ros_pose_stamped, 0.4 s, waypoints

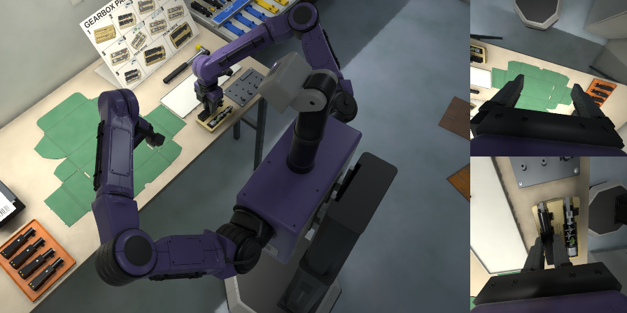R 497 -201 40, 0 0 -100, -99 11 0, 21. L 427 189 309, 0 0 -100, 0 100 0, 94. Base. Camera -108 499 1260, 29 -41 -86, -82 -57 0
right_pose: {position: {x: 0.4973, y: -0.2011, z: 0.0405}, orientation: {x: -0.666, y: 0.746, z: -0.001, w: 0.001}}
right_gripper: {position: 0.0210}
left_pose: {position: {x: 0.4274, y: 0.1894, z: 0.3094}, orientation: {x: 0.000, y: 1.000, z: 0.000, w: 0.000}}
left_gripper: {position: 0.0940}
base: {forward: 0.0000, left: 0.0000, turn_left: 0.000}

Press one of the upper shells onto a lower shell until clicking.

right_pose: {position: {x: 0.4969, y: -0.2015, z: 0.0273}, orientation: {x: -0.670, y: 0.743, z: 0.000, w: -0.002}}
right_gripper: {position: 0.0003}
left_pose: {position: {x: 0.4273, y: 0.1893, z: 0.3094}, orientation: {x: 0.000, y: 1.000, z: 0.000, w: 0.000}}
